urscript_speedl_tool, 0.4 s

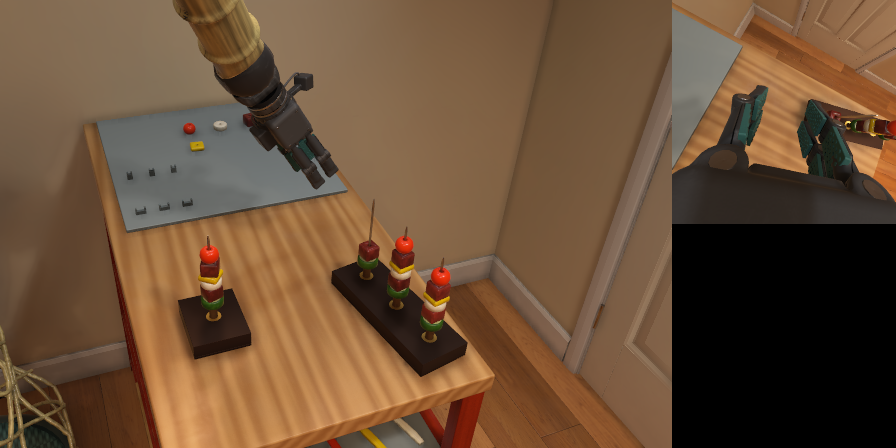R -9 609 1005, 44 85 28, 55 -1 -84, 52. Base. Camera 803, 3 59 81, 100 -5 0

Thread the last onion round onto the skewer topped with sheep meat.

speedl(in_tool([0.015, -0.233, 0.031, 0.00, 0.00, 0.00]), a=5)
rq_move(137)
set_base([0.000, 0.000, 0.000])
